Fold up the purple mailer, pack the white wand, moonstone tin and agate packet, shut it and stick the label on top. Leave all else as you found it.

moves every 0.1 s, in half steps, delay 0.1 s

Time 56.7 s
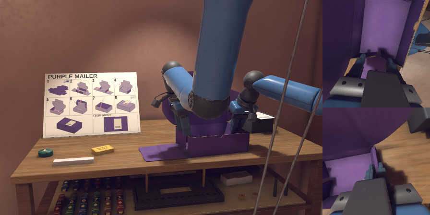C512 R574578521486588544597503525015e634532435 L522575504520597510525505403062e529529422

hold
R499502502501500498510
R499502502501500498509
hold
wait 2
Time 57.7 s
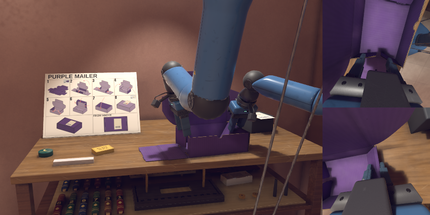C512 R573578521486588545597502525024e634532435 L522575504520597510525505403062e529529422

R495548504498500496500
R498558503495500496510
R499570504
R500578503492500501490
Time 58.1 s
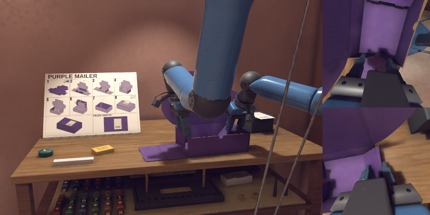C512 R572578521490588546597498525036e632532437 L522574503520597511525506403062e529528422

R496508512497500500490 L498506513
R496506512499500502490
L497508508500500500500
hold
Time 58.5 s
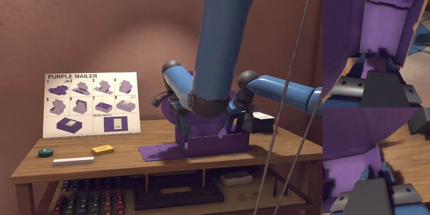C512 R571578522491589546597497525035e631532437 L522574505520597510525505403061e529529422

R497508500500500500493
R500500500
hold
hold
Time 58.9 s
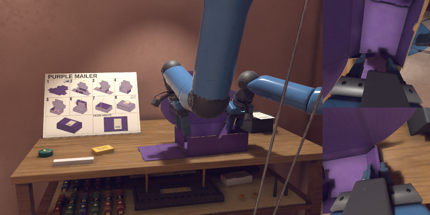C512 R572578522491589546597497525026e631532437 L522574505520597511525506403062e529529422

R497500500
hold
R499500502
hold
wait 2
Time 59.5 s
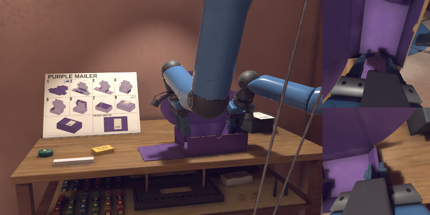C512 R572578522491589545597497525021e631532437 L522574505520597511525505403062e529528422

R499500502500500500521 L501508498
L501512498
R497502500500500500540 L501518498
R496512499499500502540
R492522497496500505539
